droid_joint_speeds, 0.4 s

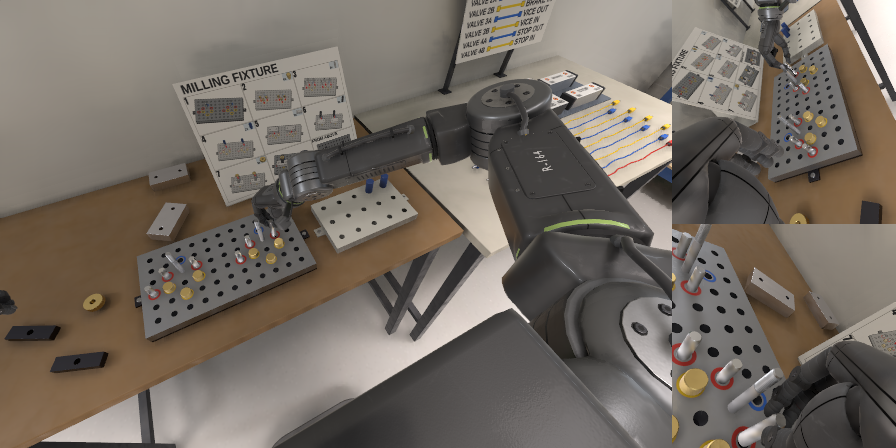R joints 87 41 -110 105 50 -38 50, 537 -84 77, 4 3 -100, 81 58 5, 4, tips 13 31 104, 20 48 105, 5 46 105, -9 36 47, -18 35 43. L joints 105 87 -104 110 118 -64 -49, 429 338 210, 0 0 -100, -42 91 0, 81, tips 13 10 103, 18 -89 104, 3 -90 105, -11 -90 102, -24 -88 86. Torso joints 767. Base. Camera 121 -33 580, 55 -28 -79, -45 -89 0

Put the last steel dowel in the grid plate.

[0.00, -0.01, 0.00, -0.03, 0.01, 0.02, -0.02, 1.00, 0.000, 0.000, 0.000, 0.000, 0.000, 0.000, 0.000, 0.000, 0.000, 0.000, 0.000, 0.000, 0.000, 0.000, 0.000, 0.00, 0.00, 0.00, 0.00, 0.00, 0.00, 0.00, 0.00, 0.000, 0.000, 0.000, 0.000, 0.000, 0.000, 0.000, 0.000, 0.000, 0.000, 0.000, 0.000, 0.000, 0.000, 0.000, 0.000, 0.000, 0.000, 0.000]
